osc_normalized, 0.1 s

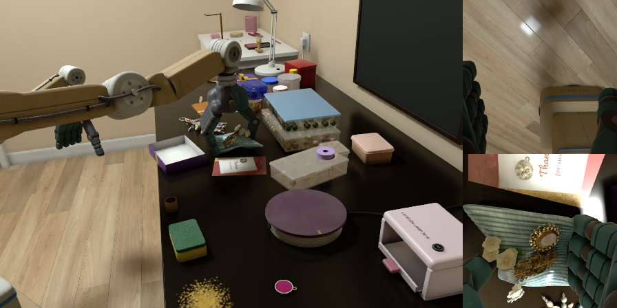R 743 -386 775, 0 0 -100, -69 72 0, 86, tips 0 -61 180, 43 52 183, 14 52 183, -14 52 183, -43 52 183. L 644 242 664, -10 0 -100, 0 -100 0, 156, tips 0 97 180, 43 -93 183, 14 -93 183, -14 -93 183, -43 -93 183. Camera -147 -1031 1282, 72 52 -45, 56 -83 -6

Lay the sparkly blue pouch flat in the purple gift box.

[0.000, 0.000, 0.000, 0.000, 0.000, 0.000, 0.16, 0.000, 0.017, 0.000, 0.000, 0.000, 0.000, 0.000, 0.000, 0.000, 0.000, 0.000, 0.000, 0.000, 0.000, 0.000, 0.000, 0.000, 0.000, 0.000, 0.000, 0.000, -1.00, 0.000, 0.000, 0.000, 0.000, 0.000, 0.000, 0.000, 0.000, 0.000, 0.000, 0.000, 0.000, 0.000, 0.000, 0.000]
